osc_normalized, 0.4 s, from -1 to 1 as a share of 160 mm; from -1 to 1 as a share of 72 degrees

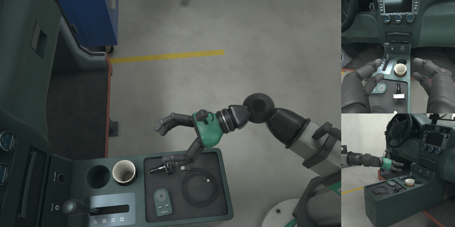R 228 -672 211, 76 -55 -36, -58 -81 0, 68, tips 18 -42 147, 18 42 147, -18 42 147, -18 -42 147. Camera 392 -507 805, -36 -32 -88, -64 77 -2

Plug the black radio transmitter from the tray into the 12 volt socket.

[0.000, 0.000, -0.252, 0.000, 0.000, 0.000, -0.09, 0.000, 0.000, 0.000, 0.000, 0.000, 0.000, 0.000, 0.000, 0.000, 0.000, 0.000, 0.000]
